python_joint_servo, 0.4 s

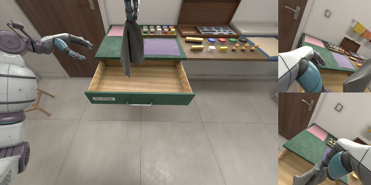R joints 150 27 -91 103 -102 87 -103, 747 44 1093, -1 0 -100, 100 -1 -1, 0, tips 21 49 154, 30 62 155, 3 60 153. L joints 60 37 7 107 83 -76 39, 743 287 934, -2 -87 -50, -100 2 0, 86, tips 21 -5 153, 30 -111 155, 5 -111 154. Torso joints 280. Base. Camera 253 1 1222, 62 1 -79, 2 -100 0
right.servo_j([2.616, 0.472, -1.581, 1.804, -1.788, 1.514, -1.797])
right.gripper.move(0.000)
right.move_thumb(0.021, 0.049, 0.154)
right.move_index(0.030, 0.062, 0.155)
right.move_middle(0.003, 0.060, 0.153)
left.servo_j([1.039, 0.654, 0.129, 1.874, 1.442, -1.334, 0.672])
left.gripper.move(0.086)
left.move_thumb(0.021, -0.005, 0.153)
left.move_index(0.030, -0.111, 0.155)
left.move_middle(0.005, -0.111, 0.154)
torso.move(0.280)
base.move(0.000, 0.000, 0.000)

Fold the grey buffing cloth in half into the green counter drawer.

right.move_thumb(0.026, 0.089, 0.135)
right.move_index(0.028, 0.037, 0.142)
right.move_middle(0.006, 0.050, 0.148)
left.servo_j([1.105, 0.611, 0.045, 1.827, 1.494, -1.365, 0.616])
left.gripper.move(0.070)
left.move_thumb(0.021, -0.014, 0.153)
left.move_index(0.030, -0.105, 0.155)
left.move_middle(0.005, -0.103, 0.154)
